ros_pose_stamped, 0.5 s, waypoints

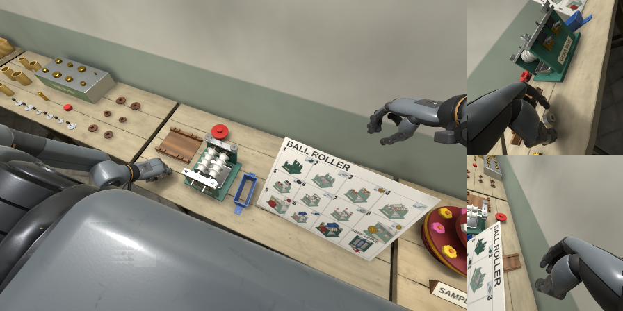R 521 -215 1149, 1 -1 -100, 78 62 0, 21, tips 17 28 123, 25 66 125, 6 65 125, -13 40 67. L 304 417 825, 21 13 -97, -80 60 -9, 25, tips 17 -18 124, 26 -75 125, 6 -44 75, -13 -40 67. Base. Head 22 60. Camera 112 25 1549, 46 18 -87, 37 -93 0
right_pose: {position: {x: 0.5213, y: -0.2154, z: 1.1490}, orientation: {x: 0.433, y: 0.901, z: -0.004, w: 0.005}}
right_gripper: {position: 0.0212}
right_thumb: {thumb_x: 0.0171, thumb_y: 0.0281, thumb_z: 0.1232}
right_index: {index_x: 0.0253, index_y: 0.0663, index_z: 0.1248}
right_middle: {middle_x: 0.0056, middle_y: 0.0654, middle_z: 0.1247}
right_ring: {ring_x: -0.0131, ring_y: 0.0403, ring_z: 0.0667}
left_pose: {position: {x: 0.3038, y: 0.4172, z: 0.8245}, orientation: {x: -0.448, y: 0.885, z: 0.012, w: 0.127}}
left_gripper: {position: 0.0251}
left_thumb: {thumb_x: 0.0167, thumb_y: -0.0178, thumb_z: 0.1238}
left_index: {index_x: 0.0261, index_y: -0.0750, index_z: 0.1253}
left_middle: {middle_x: 0.0056, middle_y: -0.0438, middle_z: 0.0745}
left_ring: {ring_x: -0.0131, ring_y: -0.0403, ring_z: 0.0667}
base: {forward: 0.0000, left: 0.0000, turn_left: 0.000}
head: {pan: 0.379, tilt: 1.051}

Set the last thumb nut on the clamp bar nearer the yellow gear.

right_pose: {position: {x: 0.5217, y: -0.2152, z: 1.1483}, orientation: {x: 0.433, y: 0.901, z: -0.004, w: 0.004}}
right_gripper: {position: 0.0214}
right_thumb: {thumb_x: 0.0163, thumb_y: 0.0286, thumb_z: 0.1233}
right_index: {index_x: 0.0251, index_y: 0.0664, index_z: 0.1248}
right_middle: {middle_x: 0.0056, middle_y: 0.0655, middle_z: 0.1247}
right_ring: {ring_x: -0.0132, ring_y: 0.0404, ring_z: 0.0663}
left_pose: {position: {x: 0.3031, y: 0.4190, z: 0.8245}, orientation: {x: -0.448, y: 0.885, z: 0.011, w: 0.123}}
left_gripper: {position: 0.0262}
left_thumb: {thumb_x: 0.0167, thumb_y: -0.0181, thumb_z: 0.1238}
left_index: {index_x: 0.0263, index_y: -0.0750, index_z: 0.1253}
left_middle: {middle_x: 0.0056, middle_y: -0.0439, middle_z: 0.0738}
left_ring: {ring_x: -0.0132, ring_y: -0.0401, ring_z: 0.0662}
base: {forward: 0.0001, left: 0.0000, turn_left: 0.000}
head: {pan: 0.382, tilt: 1.044}
